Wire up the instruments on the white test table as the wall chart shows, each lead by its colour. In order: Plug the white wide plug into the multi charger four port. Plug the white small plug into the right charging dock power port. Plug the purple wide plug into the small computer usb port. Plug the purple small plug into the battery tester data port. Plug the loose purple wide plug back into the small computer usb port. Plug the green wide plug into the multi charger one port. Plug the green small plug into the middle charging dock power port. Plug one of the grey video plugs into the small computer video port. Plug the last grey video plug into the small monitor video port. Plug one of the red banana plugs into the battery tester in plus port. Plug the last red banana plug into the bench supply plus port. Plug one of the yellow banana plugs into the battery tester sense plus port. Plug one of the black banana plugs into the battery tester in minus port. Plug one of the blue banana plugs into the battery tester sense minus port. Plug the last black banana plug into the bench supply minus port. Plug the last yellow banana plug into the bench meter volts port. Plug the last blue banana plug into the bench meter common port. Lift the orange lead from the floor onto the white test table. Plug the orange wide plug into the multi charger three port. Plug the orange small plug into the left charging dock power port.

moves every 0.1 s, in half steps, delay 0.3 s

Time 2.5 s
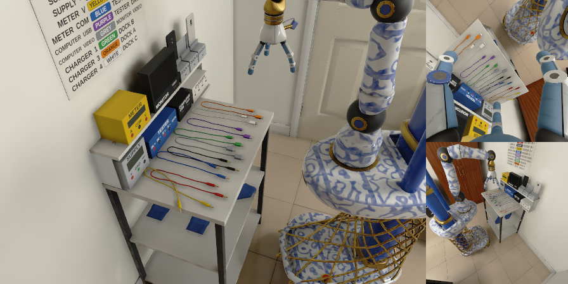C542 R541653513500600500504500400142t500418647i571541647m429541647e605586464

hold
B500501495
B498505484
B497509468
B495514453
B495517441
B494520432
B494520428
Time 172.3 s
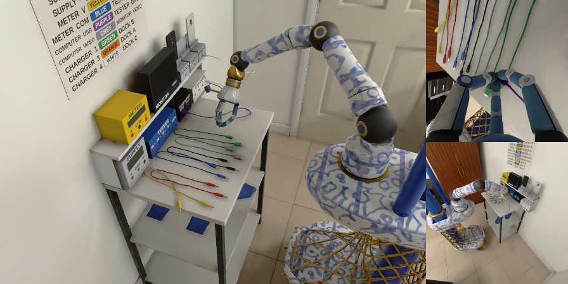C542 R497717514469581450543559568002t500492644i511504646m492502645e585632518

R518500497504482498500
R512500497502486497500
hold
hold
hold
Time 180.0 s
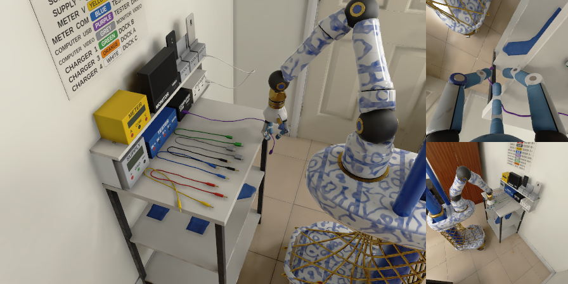C542 R548730509499600501408498539025t500480647i518510647m482510647e605608505

hold
hold
hold
hold
R504500501498508503500
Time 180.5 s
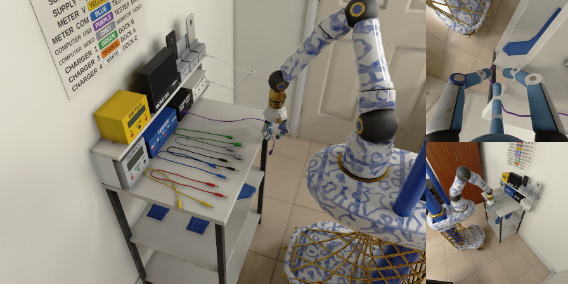C542 R548730509499600501408498539025t500480647i518510647m482510647e605608505

R513502500494518508500
R524504499489534514500
R532508498484550520500
R538516500480562522500
R539526503477566523500e566516514
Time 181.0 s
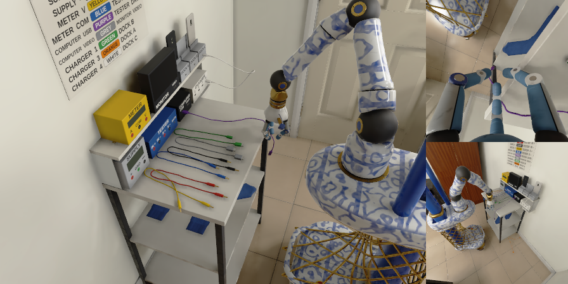C542 R548730509497600500410497542025t500480647i518510647m482510647e607608505

R535538505477568523500e555526524
R528548507477568523500
R517554511483566522500
R505558517487562520500
R494558521498552516500
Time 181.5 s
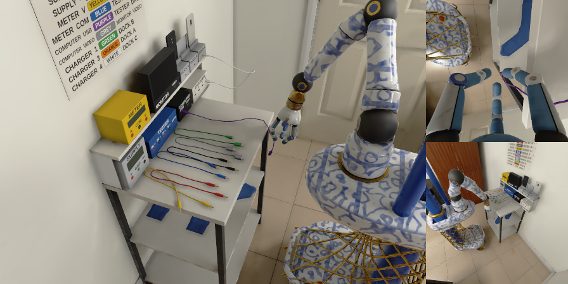C542 R557736509474596490447495585025t500480647i518510647m482510647e621610507

R486556524507540511500
R481548523517526501500
R483542525525516494500
R485534522531508487500
R486528517535504482500
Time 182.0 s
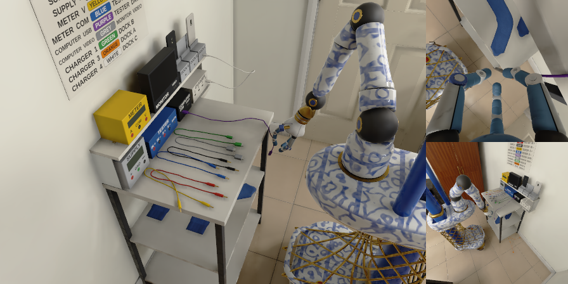C542 R557751514455589500496498600025t500480647i518510647m482510647e612618515

R490518510536504480500
R493510505537502479500
R497502500536500480500
R497498498532498485500
R497496498524498489500
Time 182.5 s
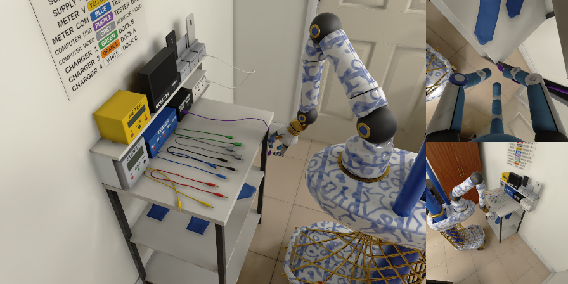C542 R554760519465590526504474596025t500480647i518510647m482510647e579622509

R498496496515498491500
R498498496509498495500
hold
hold
hold
